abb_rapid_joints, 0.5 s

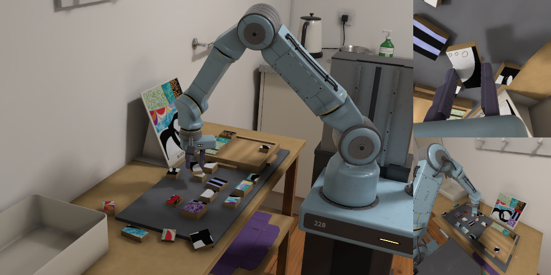R joints 68 39 -19 111 14 38 27, 124 -474 84, 1 -1 -100, 65 -76 1, 32. Torso joints 545. Camera 1424 166 757, -85 -38 -37, -42 91 3
MoveAbsJ [68.2,39.2,-19.4,111.5,13.6,38.0,26.6], vmax, fine, tool0;
g_MoveTo 32.2;
Set_torso [545.3];

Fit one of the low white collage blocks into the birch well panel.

MoveAbsJ [92.1,31.9,-7.7,126.1,4.2,25.8,-11.9], vmax, fine, tool0;
g_MoveTo 22.7;
